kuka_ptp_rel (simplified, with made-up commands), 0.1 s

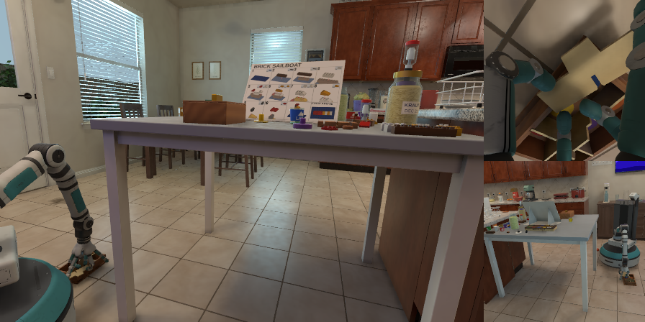R joints -40 56 107 7 20 -74, 398 300 46, -7 -1 -100, -31 95 1, 38, tips 0 -29 133, 101 -32 139, 15 21 133, -16 21 132, -101 -33 139. Torso joints 42. Base. Camera 200 -1086 888, 67 71 -21, 73 -68 3

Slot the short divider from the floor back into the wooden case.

GRIP(45.3)
SET_index({index_x 2.5, index_y -0.7, index_z -2.4})
SET_little({little_x -2.6, little_y -0.7, little_z -2.5})
